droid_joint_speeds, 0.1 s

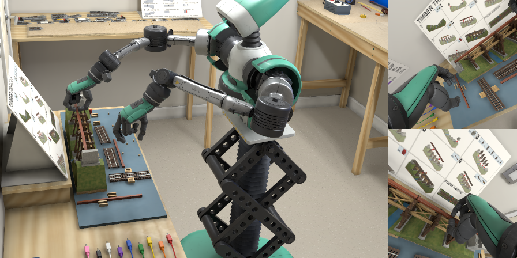R joints 93 34 -88 87 51 -67 63, 642 -101 144, 11 1 -99, 99 -3 11, 0, tips 18 35 107, 19 55 109, 7 45 63, -10 42 56, -22 42 51. L joints 111 68 -95 118 70 -72 54, 505 232 202, 0 -1 -100, -100 0 0, 38, tips 15 -20 124, 24 -73 125, 6 -73 125, -10 -40 66, -21 -39 59. Torso joints 272. Base. Camera 777 1657 981, -28 -84 -46, -96 29 6

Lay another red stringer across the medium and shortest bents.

[0.00, 0.00, 0.00, 0.00, 0.00, 0.00, 0.00, 0.97, 0.000, -0.014, 0.002, -0.001, 0.015, 0.003, 0.000, 0.000, 0.000, 0.000, 0.000, 0.000, 0.000, 0.000, 0.000, 0.00, 0.00, 0.00, 0.00, 0.00, 0.00, 0.00, 0.60, 0.000, 0.000, 0.000, 0.000, 0.000, 0.000, 0.000, 0.000, 0.000, 0.000, 0.000, 0.000, 0.000, 0.000, 0.000, 0.000, 0.000, 0.000, 0.00]
